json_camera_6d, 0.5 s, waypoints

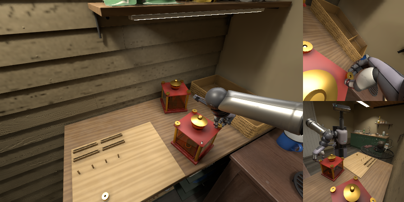R 288 101 581, -1 80 60, 90 -25 35, 17, tips 12 24 105, 20 53 105, 5 54 106, -9 35 48. Base. Camera 593, 0 -79 -61
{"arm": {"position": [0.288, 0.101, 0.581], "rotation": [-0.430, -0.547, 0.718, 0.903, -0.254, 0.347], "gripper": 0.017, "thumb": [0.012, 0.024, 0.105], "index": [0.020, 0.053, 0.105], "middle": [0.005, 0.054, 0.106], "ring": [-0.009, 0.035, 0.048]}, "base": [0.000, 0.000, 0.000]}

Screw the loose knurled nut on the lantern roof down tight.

{"arm": {"position": [0.288, 0.100, 0.580], "rotation": [-0.518, -0.517, 0.682, 0.855, -0.314, 0.413], "gripper": 0.025, "thumb": [0.012, 0.020, 0.105], "index": [0.020, 0.058, 0.105], "middle": [0.005, 0.059, 0.106], "ring": [-0.009, 0.035, 0.048]}, "base": [0.000, 0.000, 0.000]}
